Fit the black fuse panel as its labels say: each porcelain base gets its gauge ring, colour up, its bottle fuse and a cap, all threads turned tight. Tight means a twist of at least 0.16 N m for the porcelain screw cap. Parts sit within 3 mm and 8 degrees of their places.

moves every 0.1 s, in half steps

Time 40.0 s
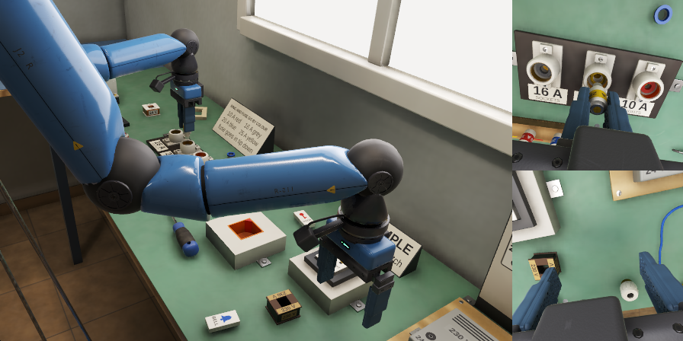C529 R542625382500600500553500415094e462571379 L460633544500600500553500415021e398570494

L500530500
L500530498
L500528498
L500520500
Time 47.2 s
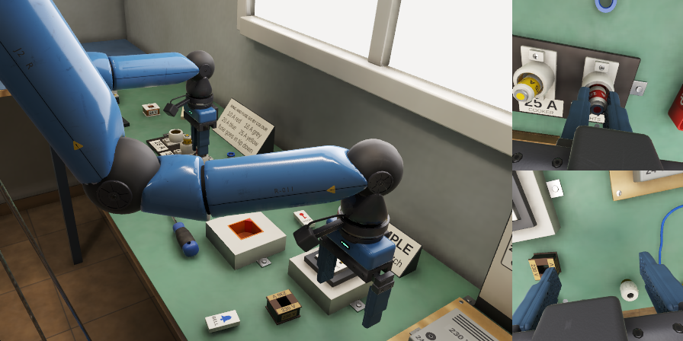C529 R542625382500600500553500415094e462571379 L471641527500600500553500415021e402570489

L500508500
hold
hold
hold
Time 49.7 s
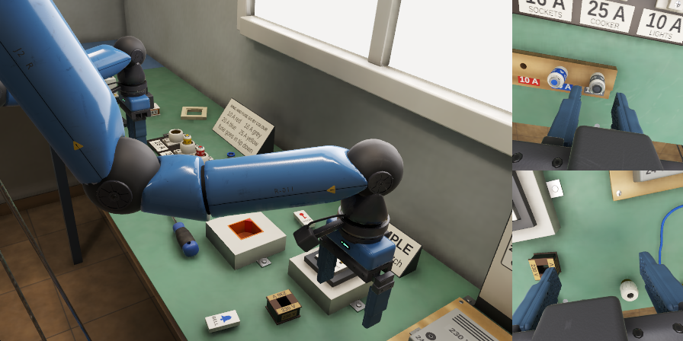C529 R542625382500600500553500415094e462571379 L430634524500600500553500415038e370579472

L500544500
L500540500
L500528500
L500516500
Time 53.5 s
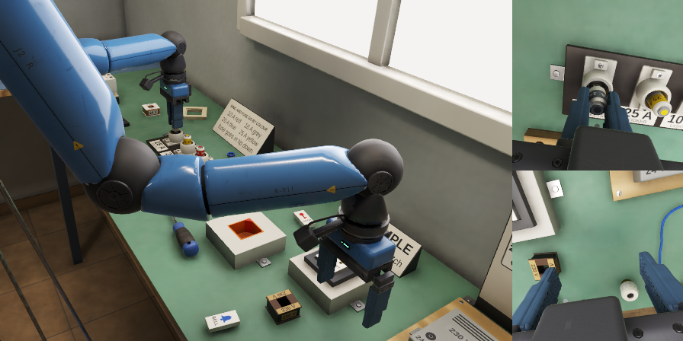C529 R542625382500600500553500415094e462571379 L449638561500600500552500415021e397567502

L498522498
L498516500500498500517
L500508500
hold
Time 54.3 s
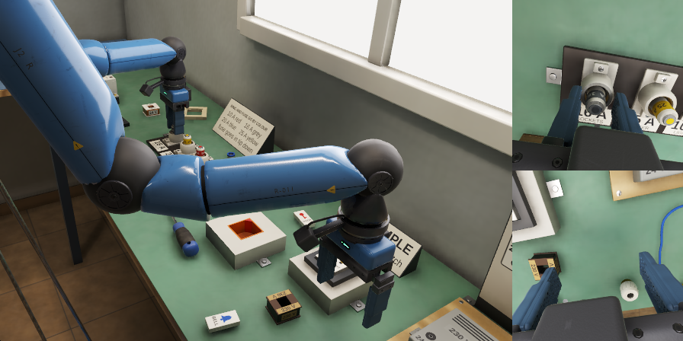C529 R542625382500600500553500415094e462571379 L449641561500600500553500415038e397567503

hold
hold
hold
hold
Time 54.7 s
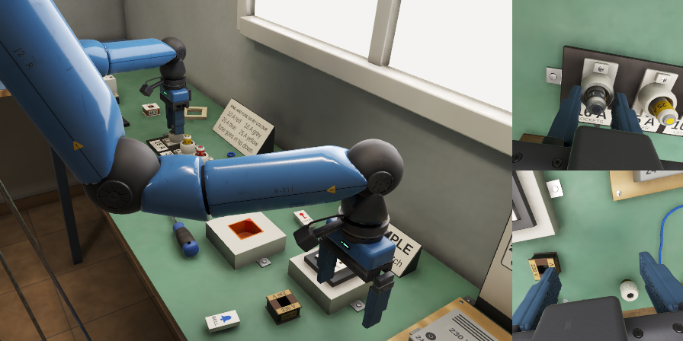C529 R542625382500600500553500415094e462571379 L449641561500600500553500415038e397567503

hold
R485504477500500500460 L500478500
R471508454500500500460 L500454500
R456514431500500500460 L496432494
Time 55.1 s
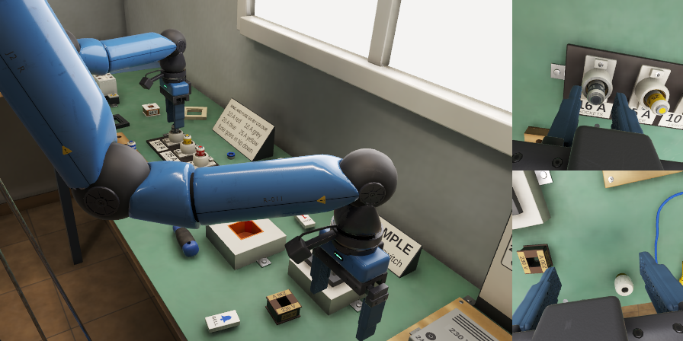C529 R538627375500600500553500415094e459572377 L449635561500600500553500415038e396568502

R447518415 L493422486
R441524410500500500466 L491446475
R445528414 L488478467500502500500
R462534438 L491494477
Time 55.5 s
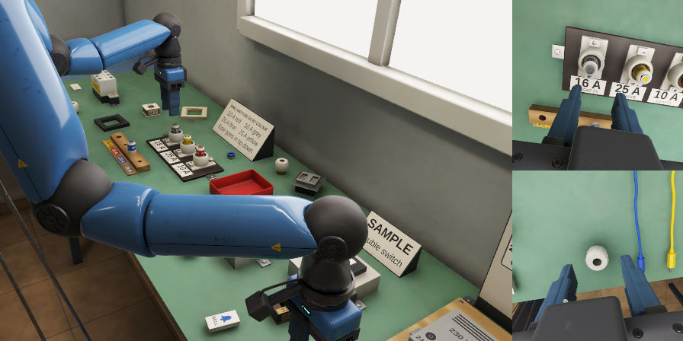C529 R525632356500600501553500415054e448576373 L447625555500600500552500415038e393570497

R478534465 L498500494500500500500
R491522485
hold
R500500500
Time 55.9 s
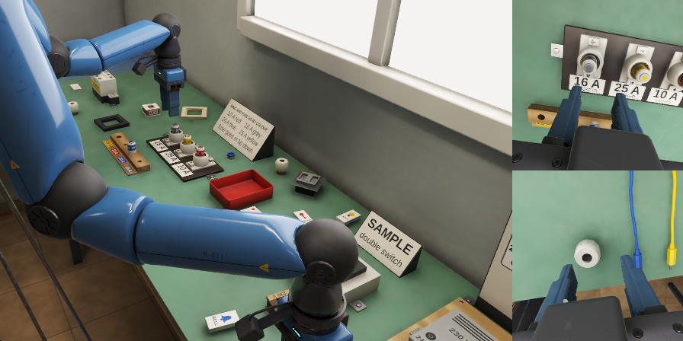C529 R523636353500600500553500415054e446576372 L447625555500600500553500415038e393571497

hold
hold
hold
R497514514
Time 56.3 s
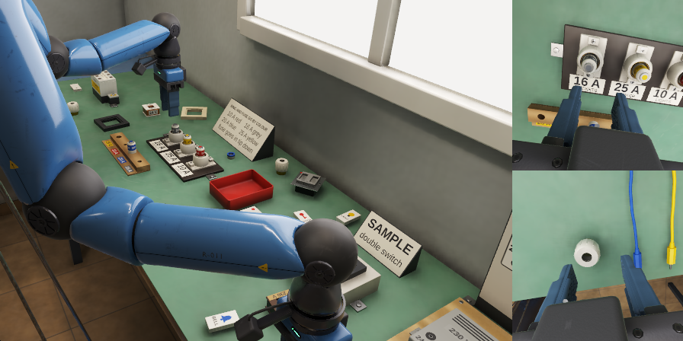C529 R523637353500600500553500415054e446576372 L447625555500600500553500415038e393571497

R494530526 L500500500
R495540518
R498542506
R500532500
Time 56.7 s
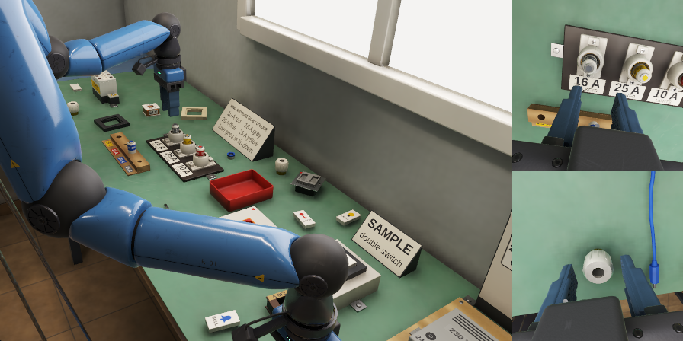C529 R522646357500600500553500415054e445576373 L447625555500600500553500415038e393571497

R500520498
hold
R500502500
R500500502500500500460
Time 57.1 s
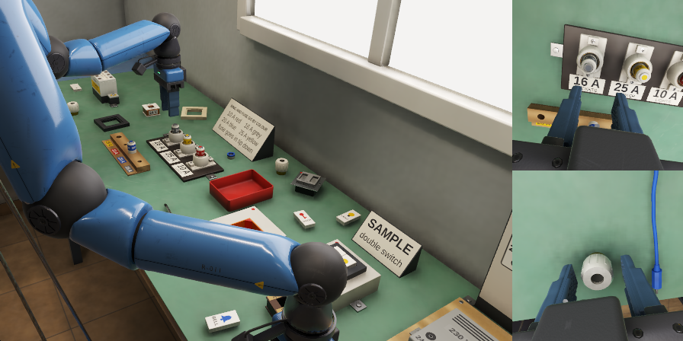C529 R522648356500600500553500415054e445576373 L447625555500600500553500415038e393571497

R500498502500500500460
R500498500500500500460
hold
R500500498500500500460
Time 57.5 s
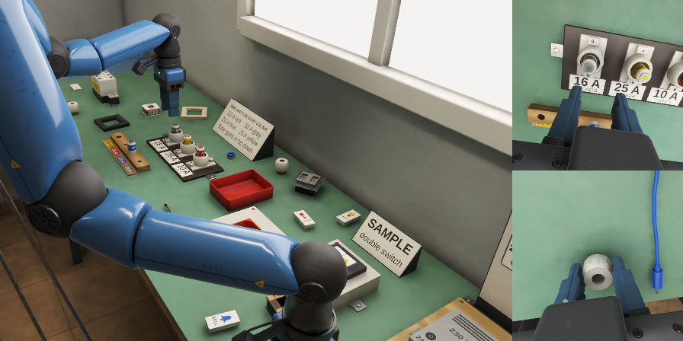C529 R522647357500600500553500415035e445576373 L447625555500600500553500415038e393571497

R500500500500500500465
hold
hold
R500476500
R498448500500494500500
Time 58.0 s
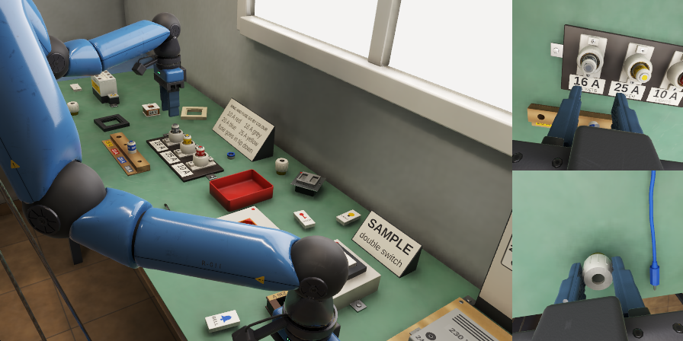C529 R523644357500600500554500416034e445576373 L447625555500600500553500415038e393571497

R496424508500466500500
R491410519500436500500
R481418543500424500500
R472436566500424500500
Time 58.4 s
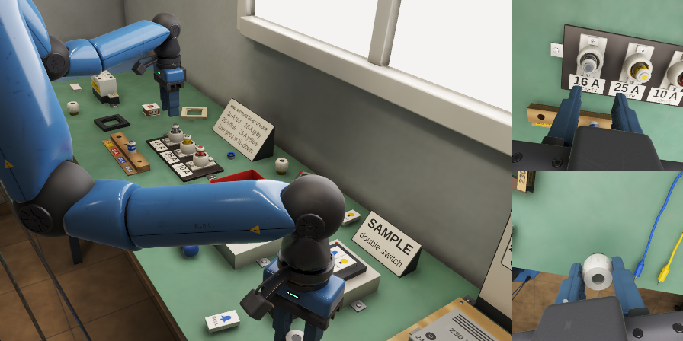C529 R520626364501600500586499449034e442577375 L447625555500600500553500415038e393571497

R467462584500424502500
R464484594500422502500
R460496596502422502500
R460500596502424500500
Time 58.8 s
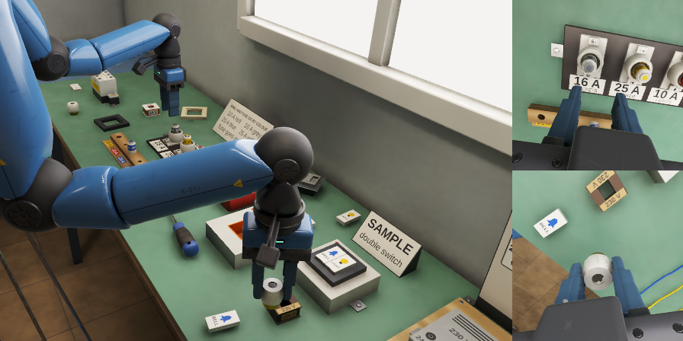C529 R511622384500600500600500506034e434578378 L447625555500600500553500415038e393571497

R460500596502424500500
R460500596502422500500
R460502596502422500500
R462502596500424500500
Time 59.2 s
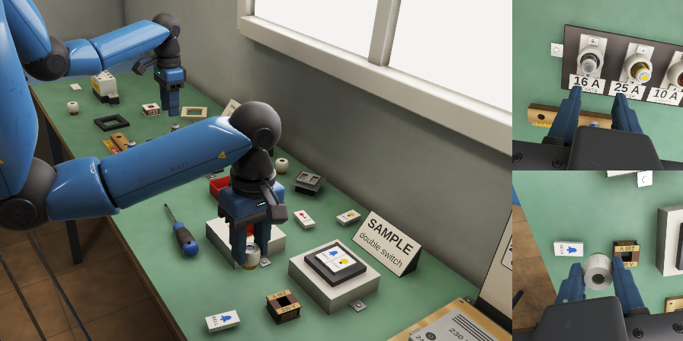C529 R503622405500600500579500561034e429579379 L447625555500600500553500415038e393571497

R462500596500424500500
R462500598502424502500
R462500598502424502500
R462500596502422500500
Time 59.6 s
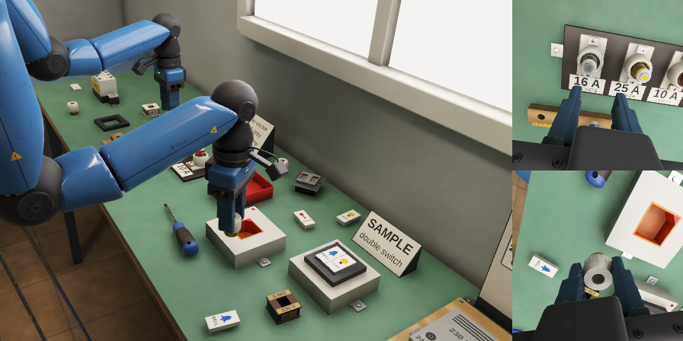C529 R494622427500600499531500595034e430579381 L447625555500600500553500415038e393571497

R460500596502422500500
R460500598502424500500
R460500598500424502500
R462500598500422502500
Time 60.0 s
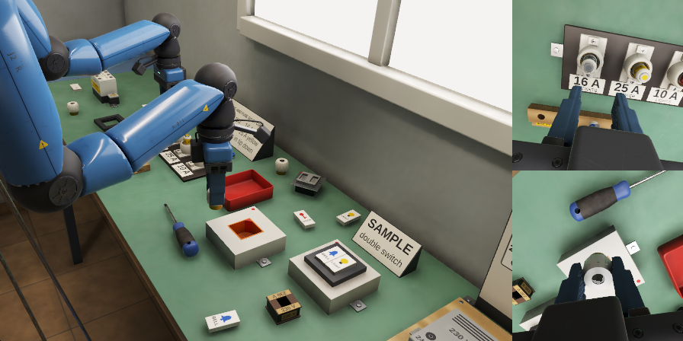C529 R486622448500600499472501596034e433578388 L447625555500600500553500415038e393571497

R462500598502422500500
R462500594502428500500
R469500576502452500500
R479500553502478500500
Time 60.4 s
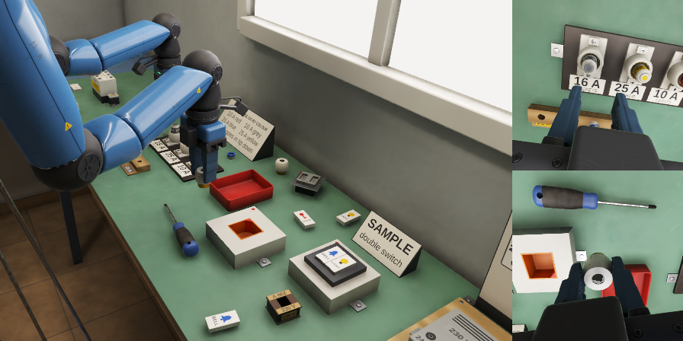C529 R478622466500600500433500575034e437576398 L447625555500600500553500415038e393571497

R488500527
hold
hold
hold
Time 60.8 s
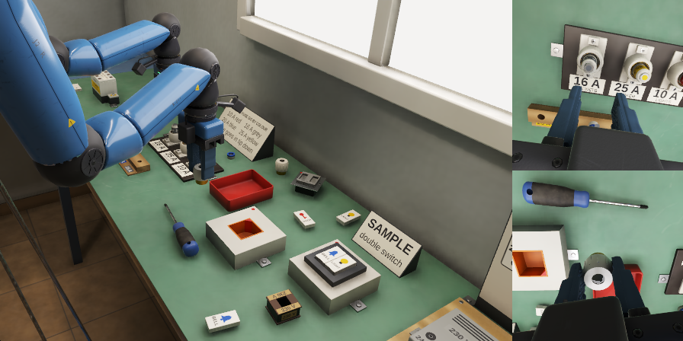C529 R477622469500600500433500574034e437575400 L447625555500600500553500415038e393571497

hold
B503506500
B508517500
B514530500
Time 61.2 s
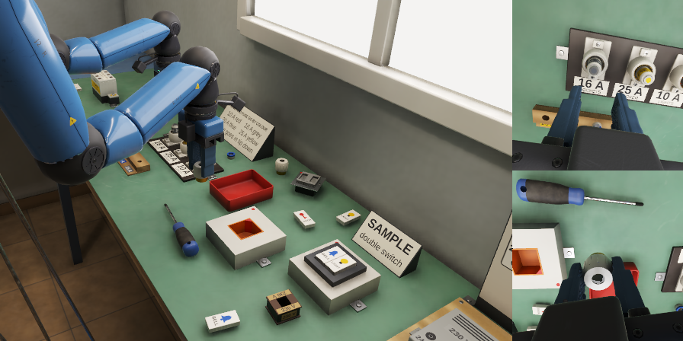C529 R477622472500600501433499574034e437575404 L447624559500600501553501415038e392571500

B519540500
B523548500
B525552500
B526554500
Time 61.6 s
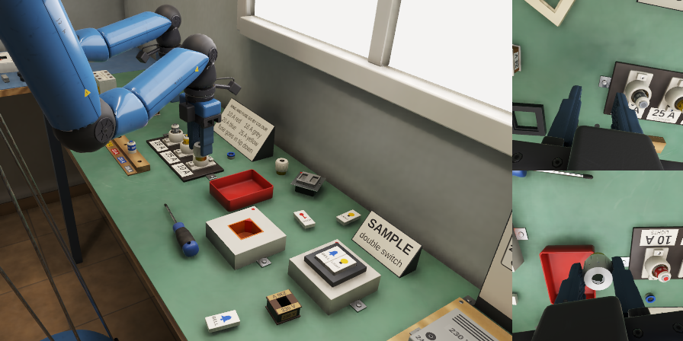C529 R474623499500600500433500574034e434575426 L444625585500600500553500415038e390571522

B525553500
B523550500
B520543500
B517535500
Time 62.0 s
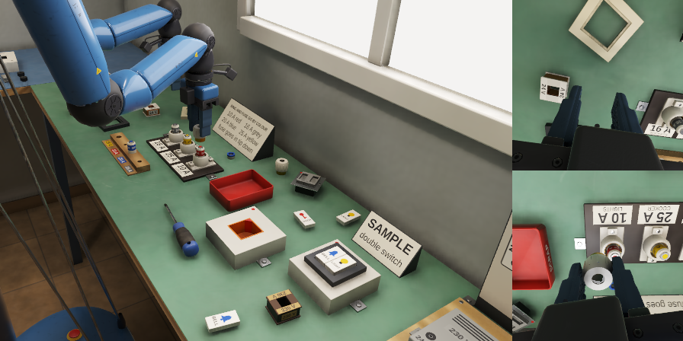C529 R471623522500600500433500574034e431575451 L441625608500600500553500415038e387571547

B512525501
B506514501
hold
hold
